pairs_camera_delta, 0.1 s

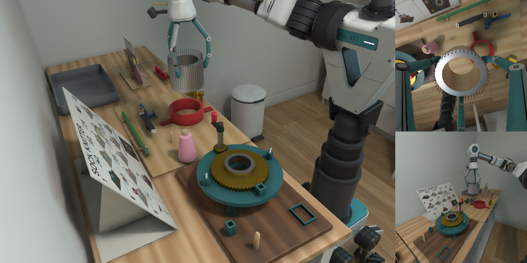R -38 -204 947, 5 81 59, 36 -56 74, 103, tips 0 -57 199, 50 30 200, -51 29 200. Base. Camera 648, -5 -81 -58

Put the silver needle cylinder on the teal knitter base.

position x=+30 y=+25 z=-58 rotation rx=-0.3 ry=+0.1 rz=+0.0 grip=-15 thumb thumb_x=+0 thumb_y=+29 thumb_z=-3 index index_x=-38 index_y=-23 index_z=-7 middle middle_x=+36 middle_y=-22 middle_z=-6 | base forward=+0 left=+0 turn_left=+0.0
